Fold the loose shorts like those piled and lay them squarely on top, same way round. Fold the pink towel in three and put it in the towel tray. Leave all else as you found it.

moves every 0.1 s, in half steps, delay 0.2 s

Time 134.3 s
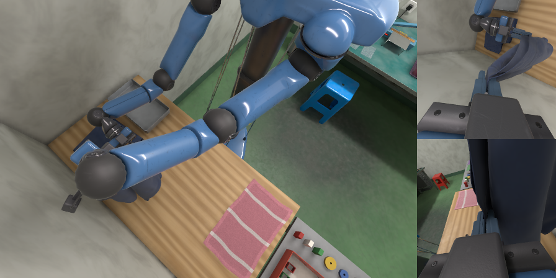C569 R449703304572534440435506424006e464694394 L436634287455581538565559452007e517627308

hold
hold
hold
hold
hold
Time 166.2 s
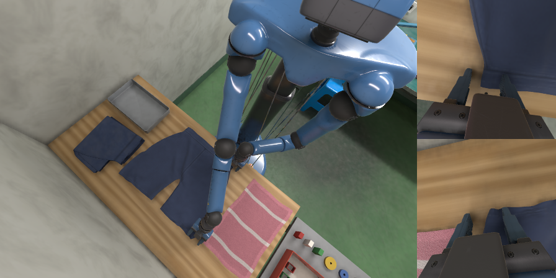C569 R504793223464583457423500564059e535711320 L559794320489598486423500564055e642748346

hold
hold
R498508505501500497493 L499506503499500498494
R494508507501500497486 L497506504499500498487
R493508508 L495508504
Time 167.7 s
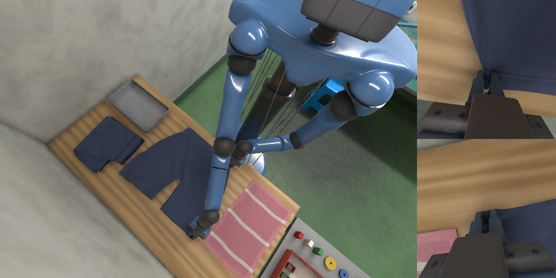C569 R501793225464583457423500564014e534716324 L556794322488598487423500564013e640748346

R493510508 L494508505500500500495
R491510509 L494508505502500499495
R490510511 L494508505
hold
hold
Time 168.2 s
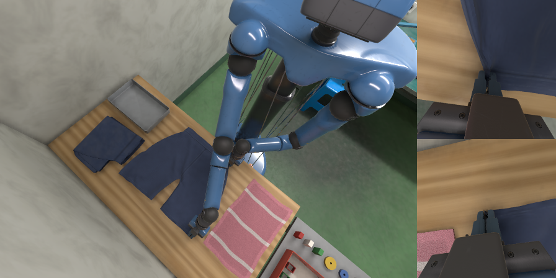C569 R499793226464583457423500564007e533718326 L554794323489598486423500564008e638748346

L498508501500500500500
hold
hold
R495504504 L498506501
R496498506 L498504501
R494486507 L498498501
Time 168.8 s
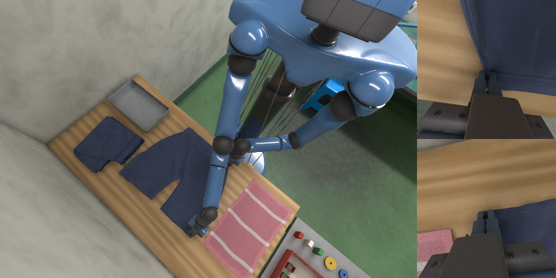C569 R499793227464583457423500564007e533719327 L554794324489598487423500564008e638748346

R492470506500500500495 L498492501
R490460507 L499486503
R487456510 L499480503
R484456514 L499480503
R483456515 L496480502
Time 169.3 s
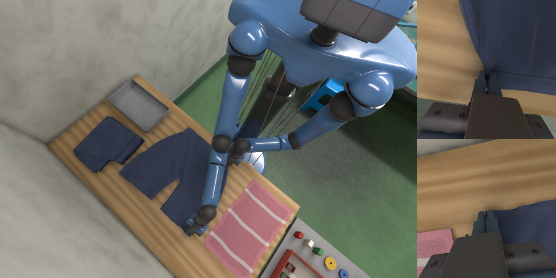C569 R497787229464583457423500564006e533723331 L554793324489599487423500564008e638748346

R480456514 L496480502
R478456515 L496480502
R477458517 L497480504
R476458520 L497480504
R472456524 L495480504
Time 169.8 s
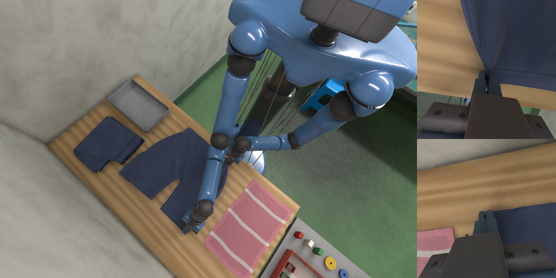C569 R492775233464583457423500564003e531726336 L553787324489598487423500564008e636747346

R468456526 L494482507
R464458528 L492480506
R461460529 L492480506
R463462529 L494482505
R468468526 L494484505
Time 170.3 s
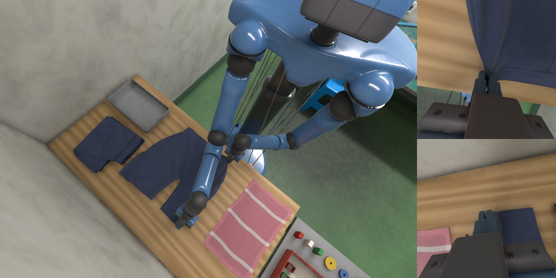C569 R484763239464583457423500564003e528729340 L551782325489598487423500564008e633747345

R476478520 L495488504
R485486511
L500498500
hold
hold
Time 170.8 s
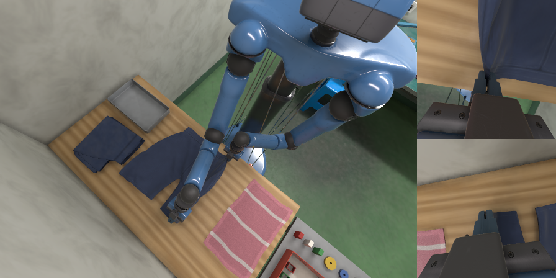C569 R476756245464583457423500564003e525730342 L550778327489598487423500564008e631747345

L501500502
hold
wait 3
L503500501
hold
hold
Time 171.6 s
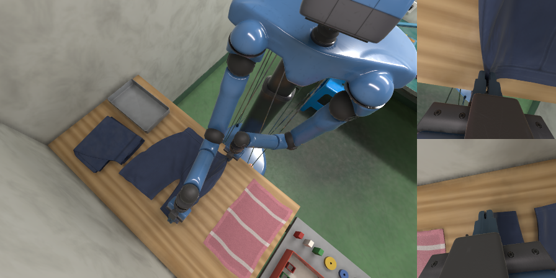C569 R476756245464583457423500564003e525730342 L550778327489598487423500564008e631747345

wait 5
B499497500
B497490500
B495481500
B493473500
B491466500
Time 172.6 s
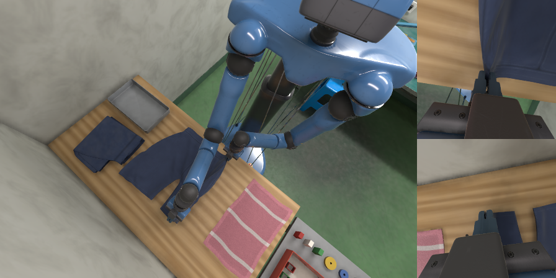C569 R475756246464583458423499564003e524730343 L549778328489598487423500564008e630747346

B490460500
B489456501
B488453501
B487452500
B487452500
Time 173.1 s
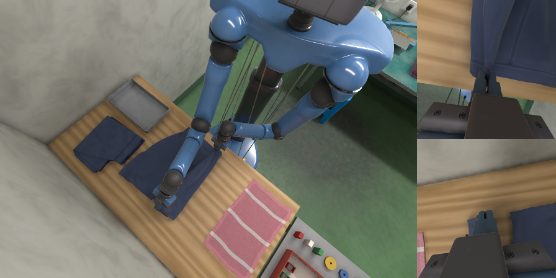C569 R457756261464583457423500564003e508730356 L531778342489598487423500564008e615747359

B488453500
B489456500
B490461500
B491467500
R504498498 B493473500
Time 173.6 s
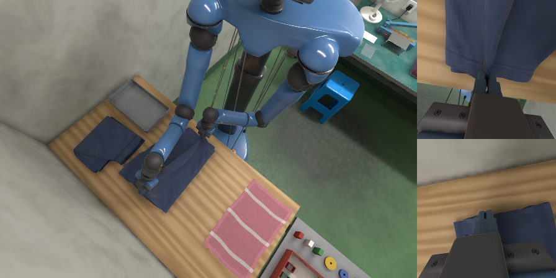C569 R437756278464583457423500564003e488730373 L511778359489598486423500564008e594747376

B495481500
B497489500
hold
hold
hold
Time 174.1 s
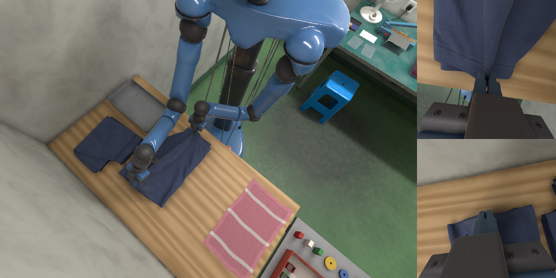C569 R428756286464583457423500564003e477730382 L502778367489598486423500564008e583747385

hold
hold
hold
B500500500
hold
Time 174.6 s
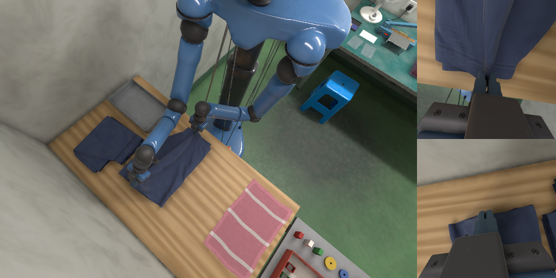C569 R428756285464583457423500564003e477730381 L503778366489598487423500564008e584747385

hold
R504500498 L502500499
R507500497 L504500498 B500499498
R514498491500498500500 L509500496500498500500 B500498495
R522498485500496500500 L513498494500496500500 B501497492
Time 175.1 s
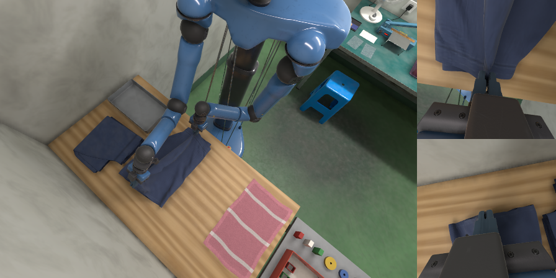C569 R429756285464583457423500564003e477730381 L503778366489598487423500564008e584747385

R530498479500494500500 L516498492500494500500 B501496489
R536498474500494500500 L521500488500494500500 B501495486
R543500470500494500500 L527500487500494500500 B501495484
R549500468500492500500 L529498485500492500500 B501494482
R554498465500492500500 L530500484499492498500 B501493481
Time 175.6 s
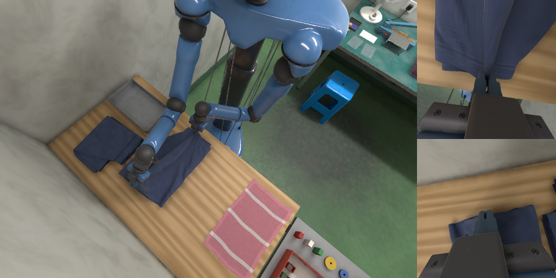C569 R429756285464583457423500564003e476728382 L503778366489598487423500564008e584747384

R557498462500492500500 L533500485499492498500 B502492480
R558498460497492499500 L534500483500492500500 B502492479
R559500458499490498500 L535500480500490500500 B502492477
R561500458500490500500 L535498481500490500500 B501492477
R561498459500490500500 L534498483500492500500 B501492478
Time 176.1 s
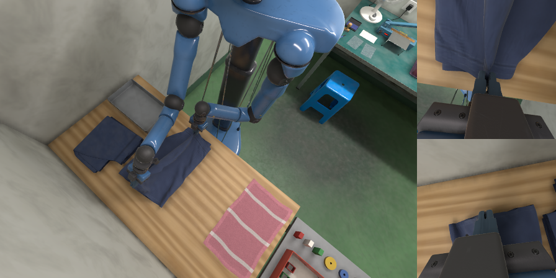C569 R429756285464583457423500564003e474726384 L503778366489599487423500564008e584748384

R560498460500492500500 L535500484500492500500 B501493479
R555496463500492500500 L532500483500492500500 B502493479
R552500466500492500500 L530500484499492498500 B502493480
R548500467500492500500 L527498486499492498500 B501494482
R540500473500494500500 L523500488500494500500 B501495485
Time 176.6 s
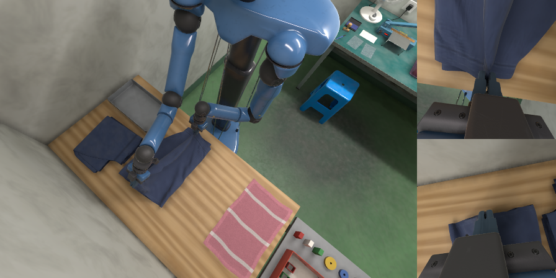C569 R429756285464583458423499564003e472722385 L502778366489599487423500564008e584747383

R536498477498494501500 L521500488500494500500 B501495487
R529498482 L519500492500496500500 B501496490
R521498485500498500500 L512500496 B500497493
R512498490 L507498496500498500500 B500498495
hold
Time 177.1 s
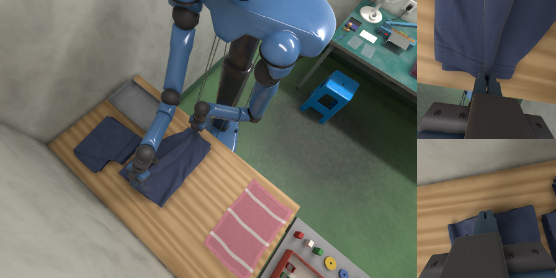C569 R428756285464583457423499564003e470719387 L502778367489599487423500564008e583747384

hold
hold
hold
hold
hold
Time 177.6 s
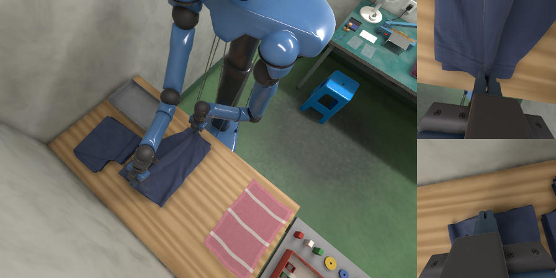C569 R428756285464583458424499564003e470718386 L502778367489599487423500564008e583747384

R495502504 L498500501
R488506510499500498500 L497500503499500498500
R477514519496500495500 L495502504
R468520527495500494500 L494504505497500497500
R462526532495500494500 L490506506496500495500
R459530535495500494500 L488508507496500495500
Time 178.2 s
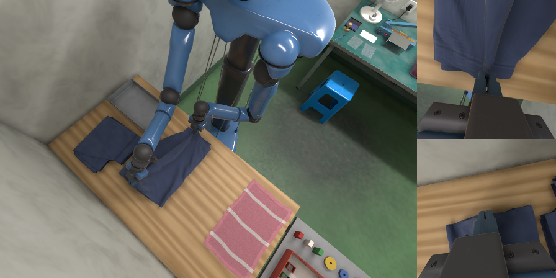C569 R426757287465583457424501564003e469720389 L502778367490599486423501564008e583747384

R459532532492498494500 L491508508497500497500
R462532529492500494500 L491510508497500497500
R468534527494500492500 L491510508495500497500
R470534523495500494500 L492512506496500495500
R472538523495500494500 L492512506496500495500
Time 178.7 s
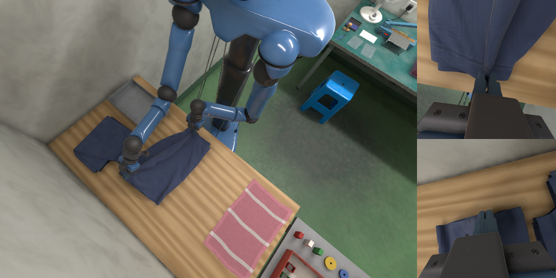C569 R415766296470582452424510564003e464726397 L499781369494598483423506564008e579747383

R474538522495500494500 L493514504496500495500
R474536519495500494500 L494514505495500494500
R477538516495500494500 L494516505495500494500
R479540515493500495500 L494518505495500494500
R482540513493500495500 L494518505495500494500
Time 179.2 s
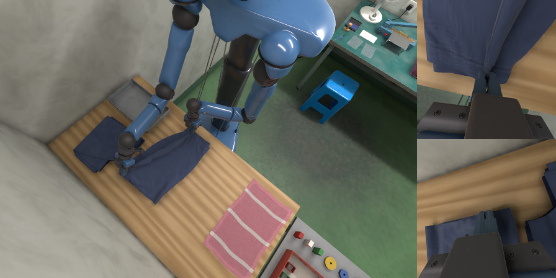C569 R407776302476582448424518563003e460728402 L497785370498598479424513564008e575748382

R485536510495500494500 L494518505496500495500
R488530507496500495500 L497516503496498495500
R494522505497500497500 L498512501
R497514503 L500508503499500498500
hold
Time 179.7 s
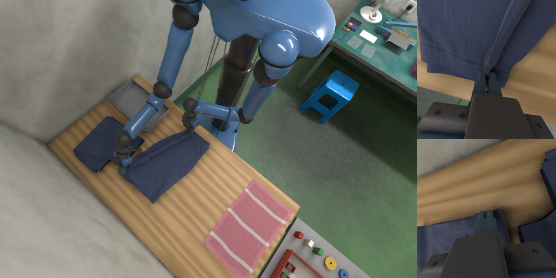C569 R402786305480580444425525562003e457729404 L495790371504597474425520563008e572748382

hold
R500500500
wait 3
L500500500
L498500501
hold
hold
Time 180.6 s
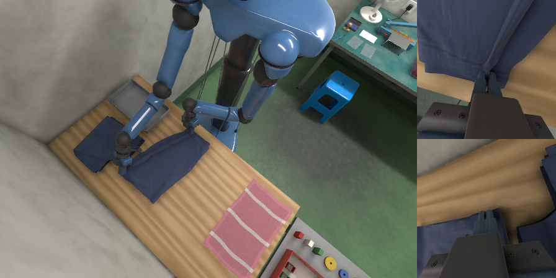C569 R402788305481580443426526562003e457728404 L495791372504596474425521562008e571748382

L500498500
hold
R497500503496500495500 L500500500
R492500506492500491500 L498500501499500498500
R488502510490500488500 L498500501497500497500
R486502512488500486500 L498500504497500497500
R486502512488500486500
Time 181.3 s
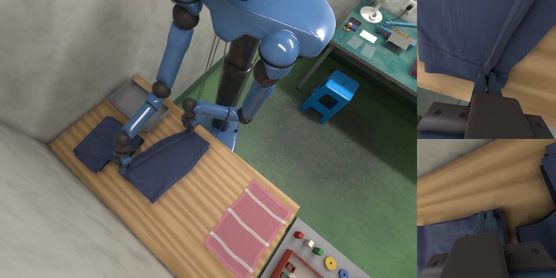C569 R401788306483579441427530561003e456728405 L495791372505596473425521562008e571748382

R488500510487500487500 L500500503499500498500
R488498507489500491500
R494500502495500494500 L501500502499500498500
R497498500
hold
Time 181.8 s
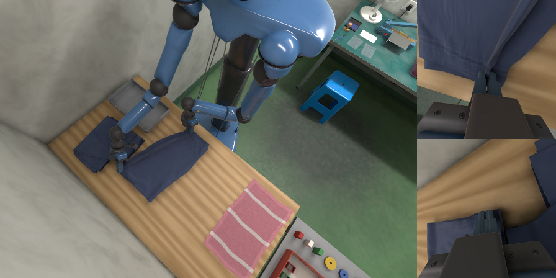C569 R398789309493574433431545557003e452729408 L494791372506596472425523562008e569748382

L500500500
hold
R500498500500500500510 L500500500500500500510
R498496501 L501498502500500500505
R498494501498500501524 L500496503500498500518
R498494501 L498494501
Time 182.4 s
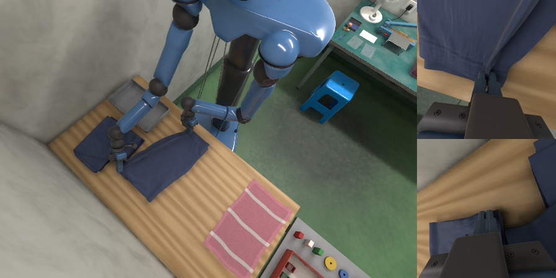C569 R398789309494574433432546557003e452728408 L494791372507595471426524562008e569748382

R496494501 L497494503
R497496503
R495494507 L492496506503500503500
R489492512 L483494514506500508500
R483490514 L479492518509502511503
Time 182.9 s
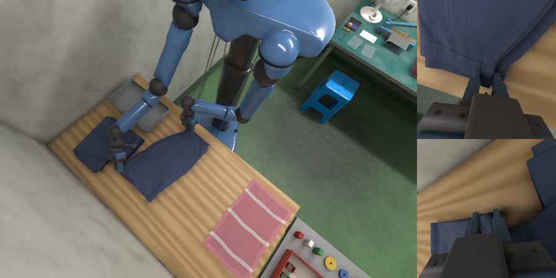C569 R397787309493573432431546557027e452729409 L494790373507596471425524562026e568748382

R482488515 L477490519509502511500
R482490515502500499504 L477490519509500511500
R482490515 L477492519510500512500
R484482518503500503507 L486486514507500512504
R491468523508500509500 L499470506502500512500
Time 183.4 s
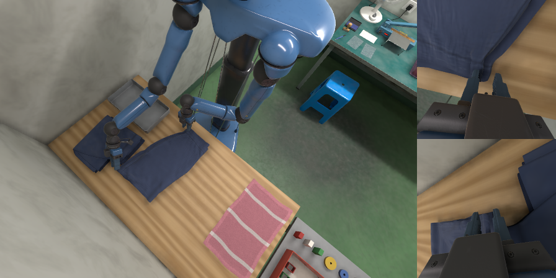C569 R393785313494574433432546557026e450729410 L488788378497598479424511564029e567748383

R496458527512500514503 L510458499499500511504
R500454528513500515500 L513456497498500510500
R501456526512500514504 L513458497496500511503
R499456524512500514500 L512458498496500511500
R498466520509500511500 L507468499498500507500
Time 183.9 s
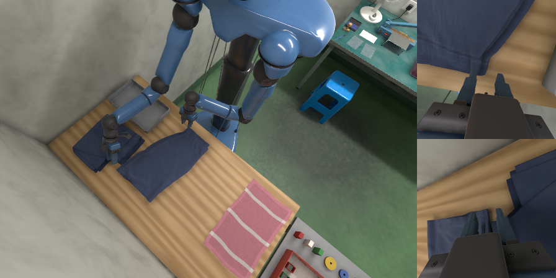C569 R391775320486578439428534560040e453732414 L489778379487597480423502564040e571748382

R498486510 L503486500
L500496500
hold
R500498500
R498498501501500502500 L502500499500502500500
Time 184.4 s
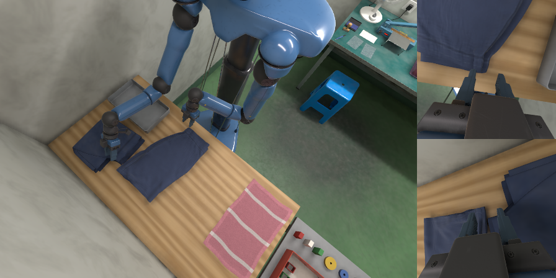C569 R390770323481580443426526562040e455733415 L490773378482596479423500564040e573748382

R495498507 L503500497499504498500
R487498513501500504496 L505500493497510500503
R476496525502498506500 L508498488497516500500
R467496533504498505493 L511498485497522497506
R464496538505498506500 L514498483496526495500
